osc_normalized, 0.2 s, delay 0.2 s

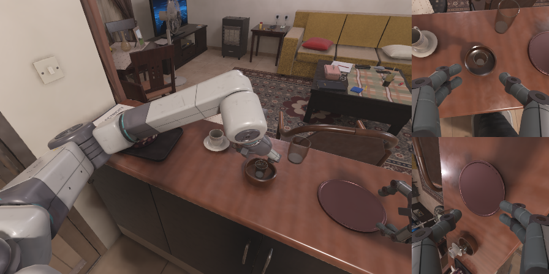R 530 -211 1056, 55 18 -81, -77 -25 -58, 61, tips 0 -39 146, 12 39 147, -12 39 147. L 542 109 1097, 55 -7 -83, -14 -99 -1, 59, tips 0 39 146, 12 -37 147, -12 -38 147. Camera 102 39 1514, 68 36 -64, 45 -89 -3

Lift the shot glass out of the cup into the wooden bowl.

[0.000, 0.000, 0.000, 0.000, 0.000, 0.000, 0.04, 0.000, 0.000, 0.000, 0.000, 0.000, 0.000, 0.000, 0.000, 0.000, -0.013, 0.003, 0.010, 0.000, -0.027, -0.005, 0.05, 0.000, 0.000, 0.000, 0.000, 0.000, 0.000, 0.000, 0.000, 0.000]
